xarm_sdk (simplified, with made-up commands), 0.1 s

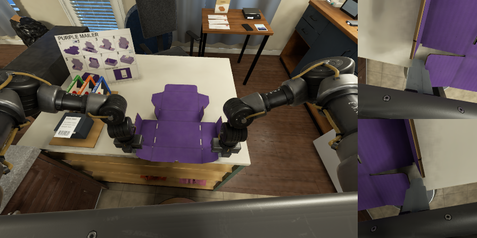R 369 -210 23, 0 0 -100, -11 -99 0, 0. L 413 188 23, 0 0 -100, -11 -99 0, 0. Base. Camera 123 -4 680, 57 -3 -82, -6 -100 0
right.set_servo_cartesian([369.4, -210.0, 23.1, 179.9, 0.1, -6.3])
right.set_gripper_position(0)
left.set_servo_cartesian([412.8, 187.7, 22.6, -179.8, -0.1, -6.4])
left.set_gripper_position(0)
base.move(0.0, 0.0, 0.0)

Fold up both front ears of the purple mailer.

right.set_servo_cartesian([370.0, -199.0, 44.7, 180.0, 0.0, -6.3])
right.set_gripper_position(2)
left.set_servo_cartesian([411.2, 176.1, 44.2, -180.0, -0.2, -6.4])
left.set_gripper_position(2)
base.move(-0.1, 0.0, 0.0)
